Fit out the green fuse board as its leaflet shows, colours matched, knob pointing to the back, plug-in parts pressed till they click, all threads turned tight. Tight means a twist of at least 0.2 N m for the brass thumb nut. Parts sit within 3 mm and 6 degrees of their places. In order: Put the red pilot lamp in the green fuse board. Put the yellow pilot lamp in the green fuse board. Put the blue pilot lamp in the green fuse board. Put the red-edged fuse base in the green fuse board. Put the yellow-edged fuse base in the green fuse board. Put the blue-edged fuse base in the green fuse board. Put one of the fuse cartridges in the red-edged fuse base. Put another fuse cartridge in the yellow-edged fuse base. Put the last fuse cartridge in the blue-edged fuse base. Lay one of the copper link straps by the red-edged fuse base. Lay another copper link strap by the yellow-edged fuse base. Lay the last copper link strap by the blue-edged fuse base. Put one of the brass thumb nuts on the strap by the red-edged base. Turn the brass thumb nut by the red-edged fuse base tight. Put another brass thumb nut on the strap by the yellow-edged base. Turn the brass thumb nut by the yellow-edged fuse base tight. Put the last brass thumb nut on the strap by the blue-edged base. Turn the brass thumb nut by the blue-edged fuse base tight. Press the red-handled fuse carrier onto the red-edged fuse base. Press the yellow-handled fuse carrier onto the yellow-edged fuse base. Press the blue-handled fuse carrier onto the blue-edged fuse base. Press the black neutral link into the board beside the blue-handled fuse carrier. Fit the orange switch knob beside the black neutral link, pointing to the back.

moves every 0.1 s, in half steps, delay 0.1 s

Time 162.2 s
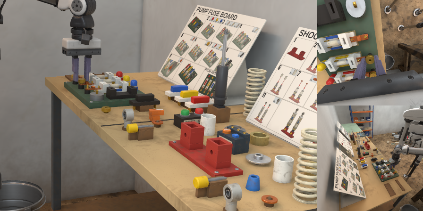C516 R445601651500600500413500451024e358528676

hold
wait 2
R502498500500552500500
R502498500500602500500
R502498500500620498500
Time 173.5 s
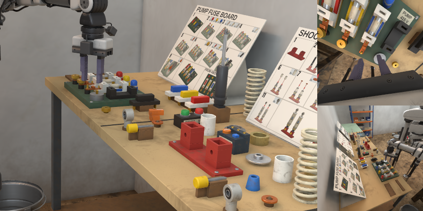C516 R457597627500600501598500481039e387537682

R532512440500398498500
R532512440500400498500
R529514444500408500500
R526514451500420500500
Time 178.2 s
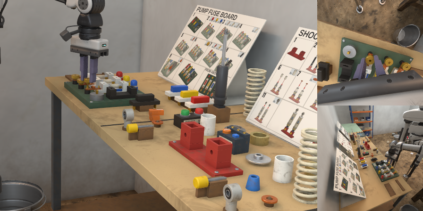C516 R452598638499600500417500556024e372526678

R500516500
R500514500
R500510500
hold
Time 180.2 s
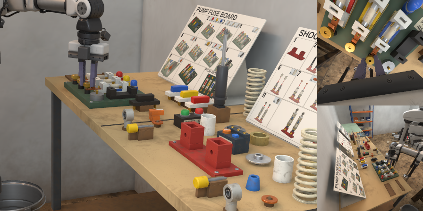C516 R451601637499600500588501453022e373545682

R503502503498622500500
R503502503500622500500
R503502503500622498500e500528502
R503502503498620498500
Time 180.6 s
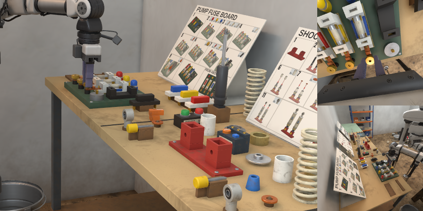C516 R451601637499600500528501404022e373548682

R505502503498612500511
R505502503500572500500
R505502503500528498500
R502502502
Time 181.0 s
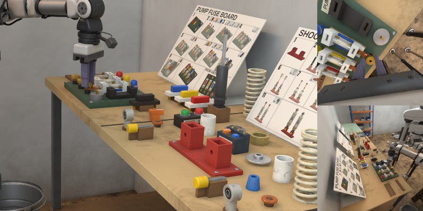C516 R452601638499600500464500407033e374551682

R500500500500492500500
R500498498500450500500
R502496498500406500500
R502496500502384500500
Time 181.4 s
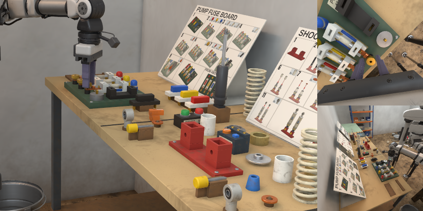C516 R452601637499600500488500401033e374551682

R500498500502380500500
R500500500500380500500
R500500500500380500500
R500500500502380500500
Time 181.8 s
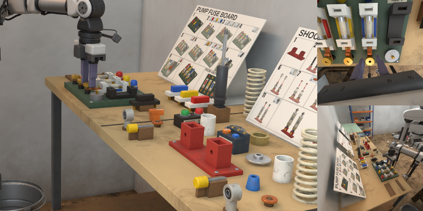C516 R452601638499600500578501437033e373546682

R500500500502380500500
R500500500500380500500
R500500500500380500500
R500500500502380500500
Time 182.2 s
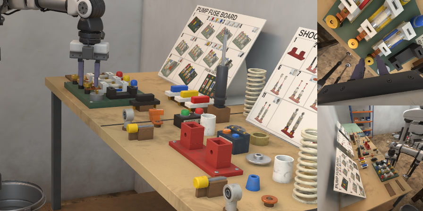C516 R452601637499600500598501521033e373541682

R500500500502378500500
R500498500500380500500
R500500500500380500500
R500500500502380500500
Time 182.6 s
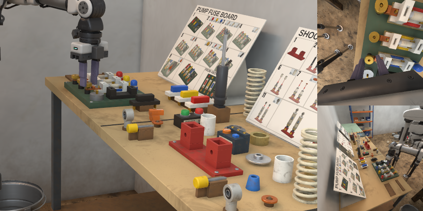C516 R452601638499600500554501584033e373537681

R500500500502380500500
R500500500502380500500
R500500500502380500500
R500500500502380500500
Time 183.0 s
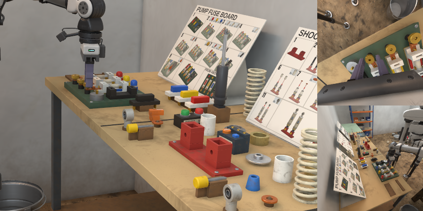C516 R452601638499600500468500595033e373531680

R500500500502380500500
R500500500502380500500
R500500500502380500500e498482490
R500500500500378500500e494510499
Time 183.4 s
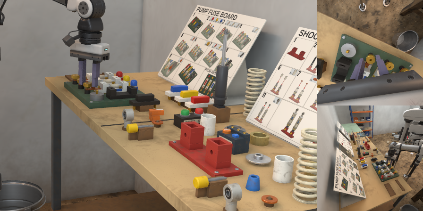C516 R452601637499600500403499523033e374523678

R500498500500378498467
R500498500502380500500e501480494
R500500498502388502500
R500500500500430500500
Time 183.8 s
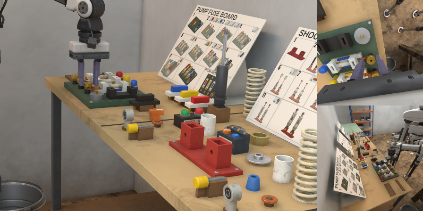C516 R452601637499600500420499440033e373521677

R500500502500474500500
hold
R503500503
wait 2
R503500503500552498500
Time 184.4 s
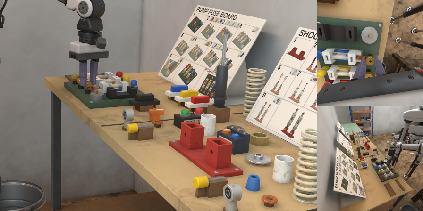C516 R452601637499600500428499431024e373520676

R503500503500602498500
R503500505500620498500
R503500505500622500500
R505500505500622500500e503538512
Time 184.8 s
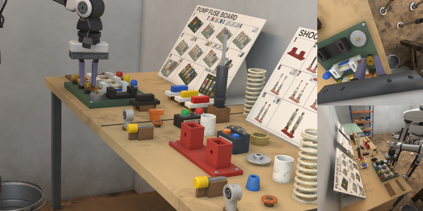C516 R451601637499600500400499493024e373526678

R505500505500622498500
R507500505498624498500
R507500503500624498500
R504500501500624498500
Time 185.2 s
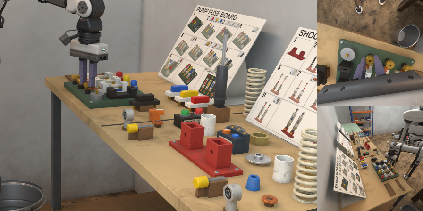C516 R451601637498600500432499573023e373533680

R504500501498622498500
R504500501498622498500
R504500501498624498500e499536506
R504500501498624498500
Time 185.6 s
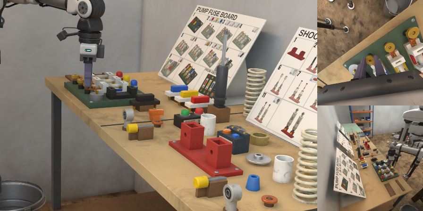C516 R451601637498600501515500599022e373539681

R504500501498624498500
R504500501498622498500
R505500503498622498500
R505500503498624500500
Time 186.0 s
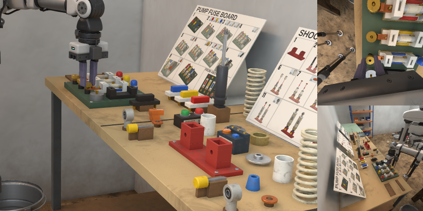C516 R451601637499600501580500559022e373542682

R505500503498624500500
R505500503498622500500
R505500503498622498500e502528502
R505500503498624498500
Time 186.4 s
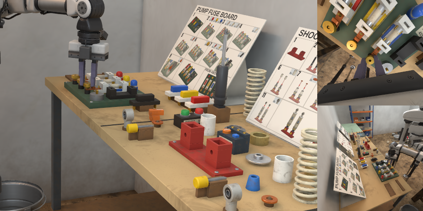C516 R451601637499600500597501474022e373546682

R507500503500624498500
R507498503500622498500
R507498503500622498500
R507498503498622498500e500522502
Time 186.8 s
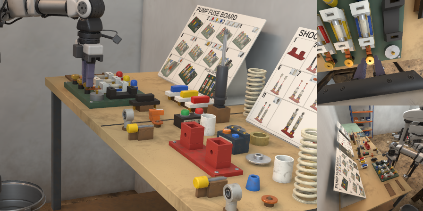C516 R451601637498600500529501404022e374551682

R507498503498614498511
R506498501499574496500
R506498501499530496500
hold
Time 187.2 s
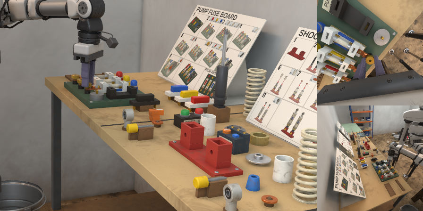C516 R452601637499600500465500406033e375554682

R500500500500492500500
R500500500500450500500
R500502500500406500500
R500500502502384500500
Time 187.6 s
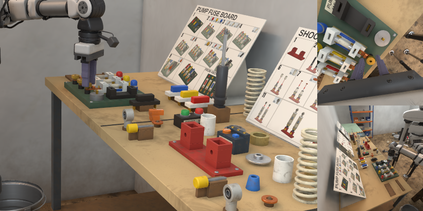C516 R452601637499600500488500401033e374552682

R500500500502380500500e496490501
R500500498500380500500
R500500500500380500500
R500500502502380500500
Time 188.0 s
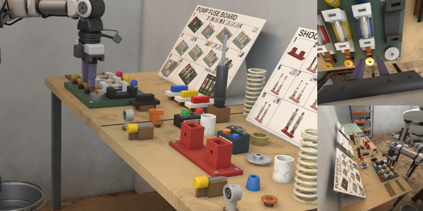C516 R452601637499600500562500421033e374550682

R500500500502380500500
R500500500500380500500
R500500500500380500500e498486498
R500500500502380500500
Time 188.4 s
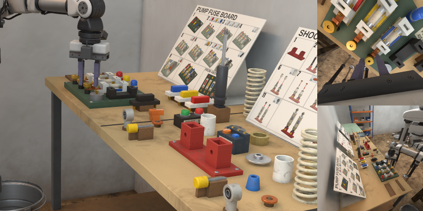C516 R452601638499600500599501510033e373545682

R500500500502380500500
R500498500502380500500
R500500500500380500500
R500500500500380500500e499480496
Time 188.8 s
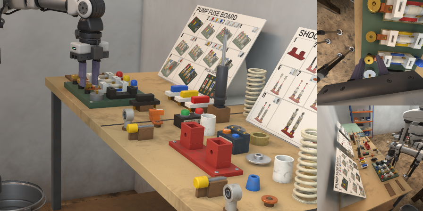C516 R452601638499600500554500584033e373540681

R500500500502378500500
R500500500502378500500
R500500498502380500500e499478496
R500500500502380500500
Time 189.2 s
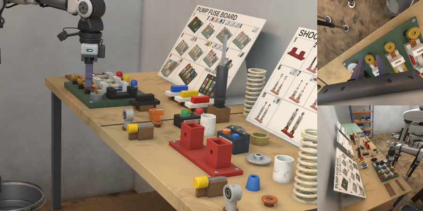C516 R452601638499600500467500595033e373535680

R500500500502380500500
R500500500502380500500
R500500500502380500500
R500500500500380500500e500472492
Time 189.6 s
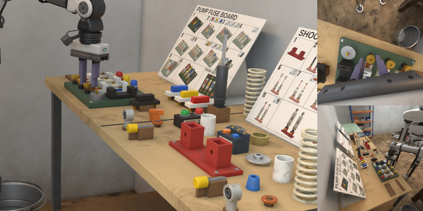C516 R452601637499600500410499544033e373530679

R500498500500380500467
R500500500502380500500e500472492
R500500500502388500500
R500500500502430500500
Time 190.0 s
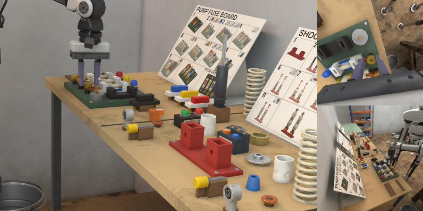C516 R452601637499600500415499448030e373522677

R503498503502474498500
hold
hold
hold
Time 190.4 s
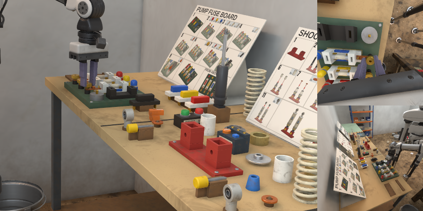C516 R452601637499600500428499431022e373521676

hold
R503498503500550500500
R503498503500600500500
R503498503500622498500
R505498505500624498500e495542513
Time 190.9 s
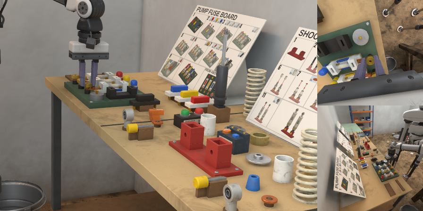C516 R451601637499600500404499470022e373523677

R505498505498622498500
R505498505500622498500
R505498505500622498500
R507498505500624498500
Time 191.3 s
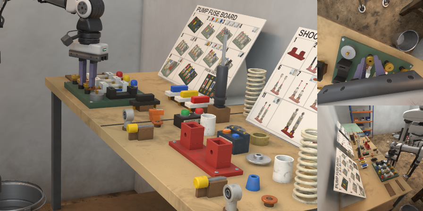C516 R451601637498600500424499565022e373532680

R507498505500624498500
R509498504499622496500
R509498502497622497500e499534506
R509498502497624497500e499538506
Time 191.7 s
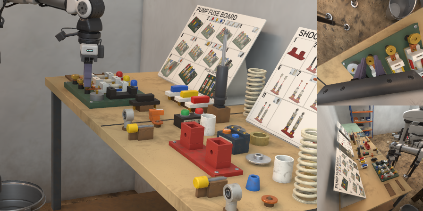C516 R451601637498600500504500600022e373538681

R509498502497624497500
R508498500497622497500
R508498500498622498500
R508498500498624498500
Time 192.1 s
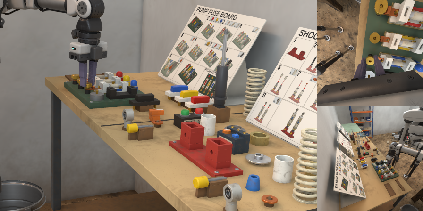C516 R451601638498600501580501560022e373543682

R506498499498624498500
R506498499496624499500
R506498499496624499500
R506498499498622498500
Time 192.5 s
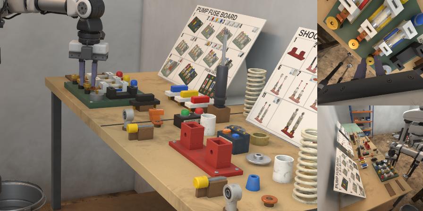C516 R451601638499600500596501474022e373547682

R504498499498622498500e502524502
R504498499498624498500
R504498499498624498500
R504498499498624498500
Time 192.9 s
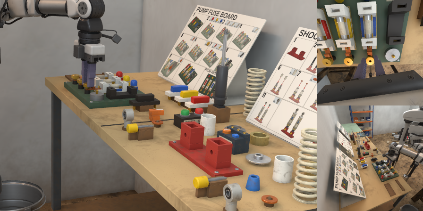C516 R452601637499600500540501408022e374551682

R502498500498622498500e502522500
R502498502498614498511
R502498502498574500500
R502498502500528500500
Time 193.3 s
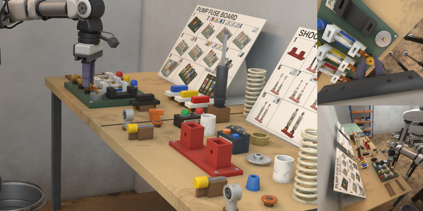C516 R452601637499600500467500406022e375554682

hold
hold
hold
R500500500500494500500
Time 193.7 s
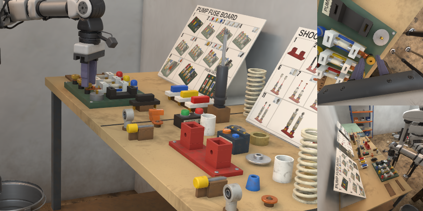C516 R452601637499600500465500406033e375554682

R500500500500452500500
R500500500500406500500
R500500500502384500500e498490500
R500500500502380500500
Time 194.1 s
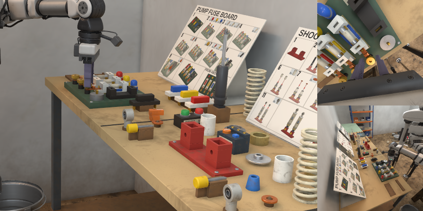C516 R452601637499600500510500401033e374552682

R500500500500380500500
R500500500500380500500
R500500500502380500500
R500500500502380500500
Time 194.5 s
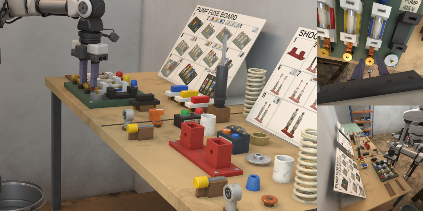C516 R452601637499600500590501456033e374548682

R500498500502378500500e496486501
R500498500500378500500
R500500500500380500500
R500502500502380500500
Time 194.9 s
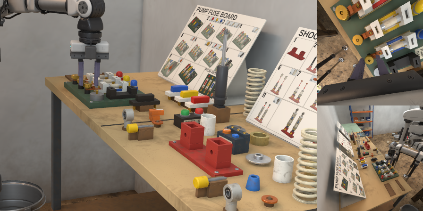C516 R452601637499600500590501543033e373544682

R500500500502380500500
R500500500502380500500
R500500500502380500500
R500500500500380500500
